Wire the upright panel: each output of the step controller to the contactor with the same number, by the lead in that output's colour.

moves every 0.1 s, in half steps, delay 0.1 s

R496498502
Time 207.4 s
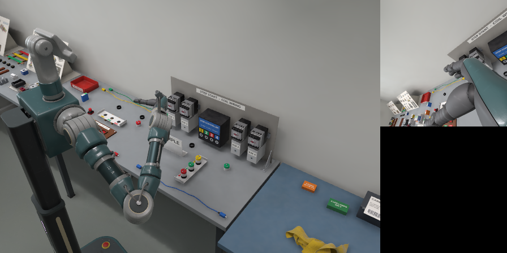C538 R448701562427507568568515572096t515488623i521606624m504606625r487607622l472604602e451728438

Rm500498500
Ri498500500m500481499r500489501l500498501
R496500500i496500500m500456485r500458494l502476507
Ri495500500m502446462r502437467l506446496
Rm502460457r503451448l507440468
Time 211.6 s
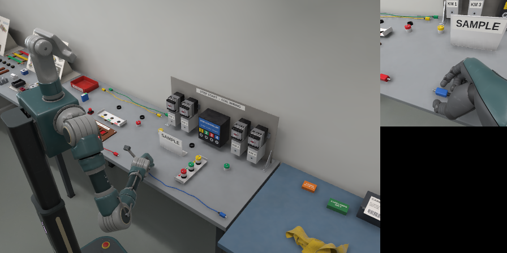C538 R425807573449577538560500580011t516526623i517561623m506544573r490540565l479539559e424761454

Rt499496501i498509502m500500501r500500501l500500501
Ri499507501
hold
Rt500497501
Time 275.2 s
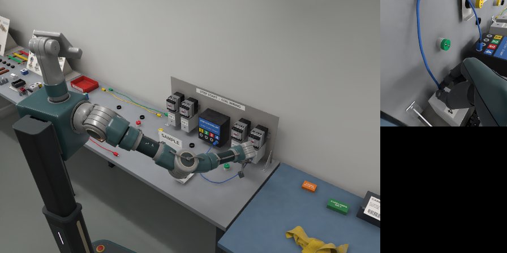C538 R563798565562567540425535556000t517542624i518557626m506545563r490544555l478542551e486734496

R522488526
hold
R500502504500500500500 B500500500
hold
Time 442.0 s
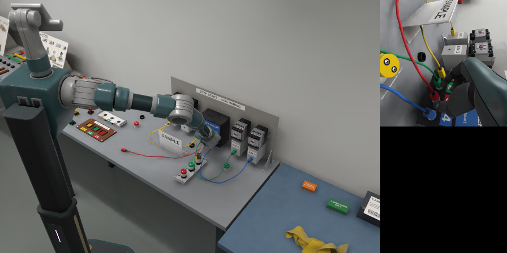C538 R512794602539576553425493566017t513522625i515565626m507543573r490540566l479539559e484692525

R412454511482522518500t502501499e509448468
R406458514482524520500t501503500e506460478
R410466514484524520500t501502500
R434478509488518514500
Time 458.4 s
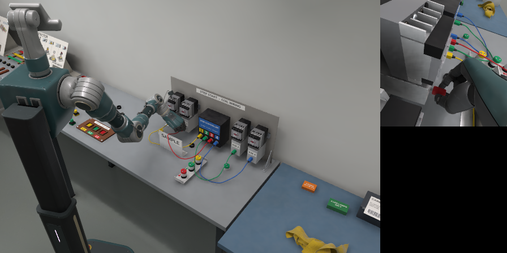C538 R481797633525592529576500435003t516534624i516558625m507545562r490544555l478543550e426742556

R500496508t504524490i505476489
R500494510t504527489i504472487r500500501
R498494512t505529487i505470485
R496494512t505530486i506469484
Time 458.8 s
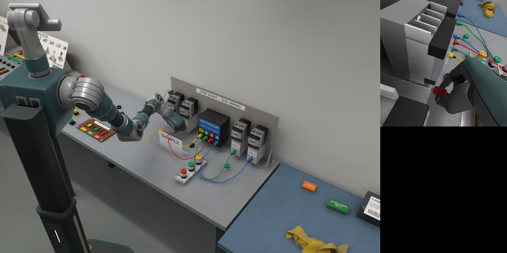C538 R481797634525592529576500434002t516535624i516558625m507545562r490544555l478542550e426742557

R498496512t505529487
R500500510t505528487
R504500510
R506498508
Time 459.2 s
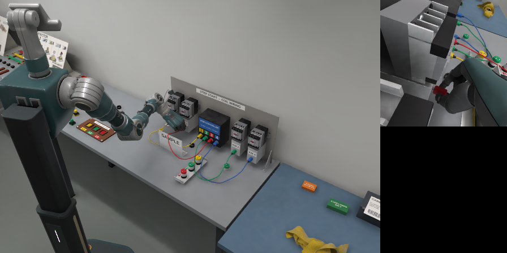C538 R480797634525593528575500434001t515536624i516559626m507545562r490544556l478542550e426741558

R508492508
R506490510
R502494512
R498498514
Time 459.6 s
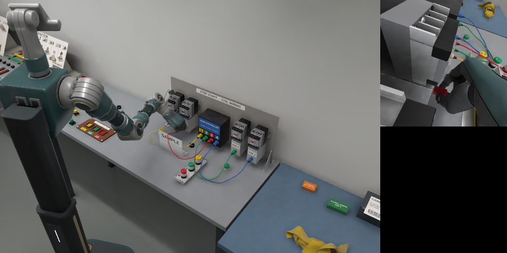C538 R481796634525593528576500434001t514536624i516559626m507545562r490544556l478542550e427741558

R496500516
R496500516
R498496516
R500492514
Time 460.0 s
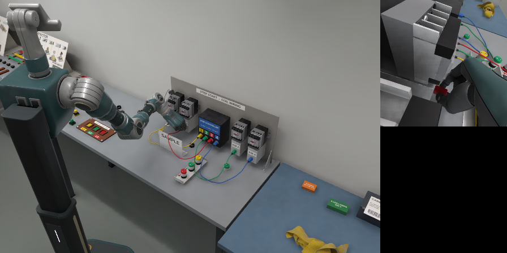C538 R481797635525593528575500434001t515537623i516560626m507545562r490544556l478542550e426741560

R504490512t507526488
R508492512
R508496512
R508500512
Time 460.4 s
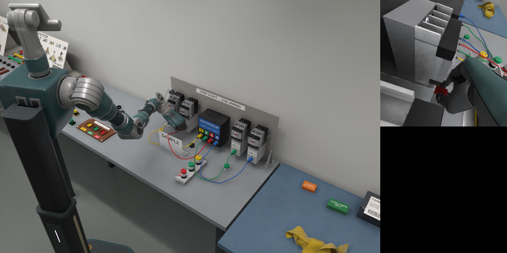C538 R481797635525593528575500434001t515537623i516560626m507545562r490544556l478542550e427740560

R504498514
R502494516t505528487
R502494518
hold
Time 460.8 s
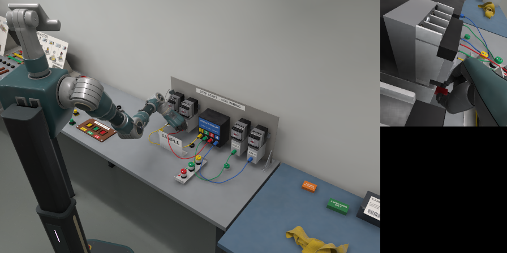C538 R482797635525593528575500434001t514537623i516560626m507545562r490544556l478542550e427740560

hold
R496494508
R494494502t506521492i505474489
R494494502t501507498i501491497
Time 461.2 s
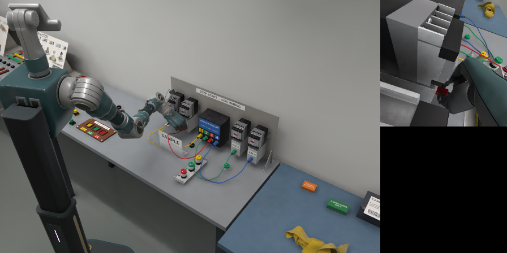C538 R482797635525593528575500434000t512537623i516560626m507545562r490544556l478542550e427740560

Rt499500500i500501500
Rt499499500i500501500
Rt500498500i500500499
Rt500497500i500500499
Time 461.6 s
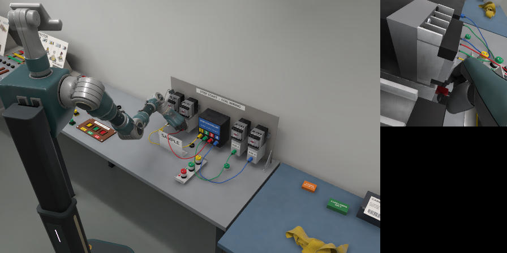C538 R481796636525592529576500435003t512537623i515564627m507545562r490544556l478542550e427741559

Rt500495500i500501499m500500502r500499501l500499501
Rt502495501i500500499r500500503l501497503
R494496496t502496501i500499499m500499507r500499504l501499504
R488486486t502497501i500498499m500497506r500498507l501499503
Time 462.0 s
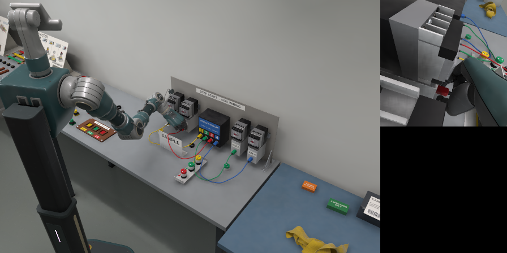C538 R481796636525592529576500435009t512532623i515567626m507545564r490543557l478540552e426741559

R484474476i501497500m500499506l501500505
R491458464m499500505r500499502
R505446458t501496500i500502500m499501504r500500502l500500503
R515430458t501490500i500509500l500500502
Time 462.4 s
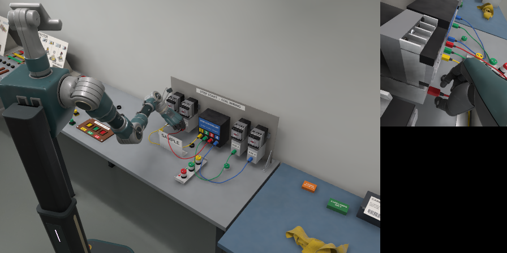C538 R479791632525592529576500435010t514529624i516565625m507543572r490541564l479539557e426744553

R515416460t501488500i500512500e525504466
R501412456r500499501e523504468
R483416452500500500500t500496500i499504500e513506468
R455432451e491512468
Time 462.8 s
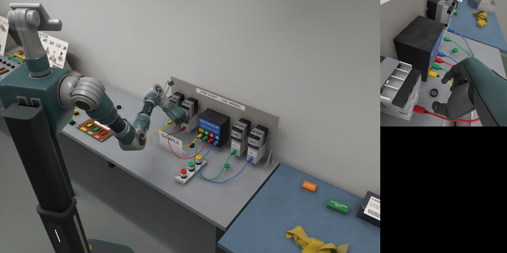C538 R482774622525592530576500435027t515518624i516576625m506544574r490541565l479539559e430746545

R433452453e460520473
R425478461e448522479
R432496471
R446504483
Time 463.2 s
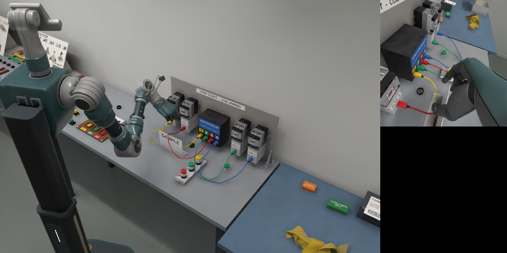C538 R470763612525592530576501435029t515517624i515577625m506544574r490540566l479539559e424750538

R462506489
R480504492
hold
hold
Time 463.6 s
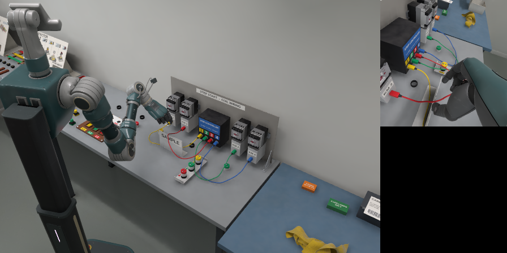C538 R462764609525592530576501435029t515517624i515577625m506544574r490540566l479539559e419751535

hold
hold
hold
hold
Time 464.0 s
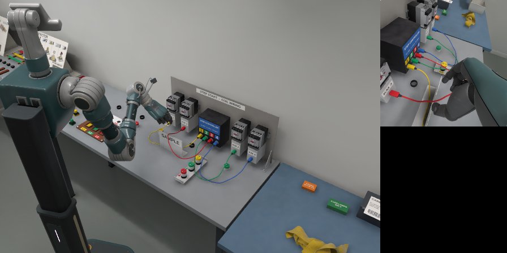C538 R462764609525592530576501435029t515517624i515577625m506544574r490540566l479539559e419751536

hold
hold
hold
hold
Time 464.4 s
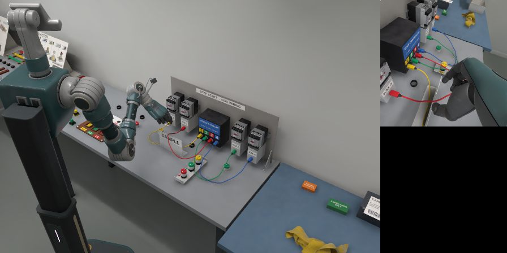C538 R462764609525592530576501435029t515517624i515577625m506544574r490540566l479539559e419751536

done
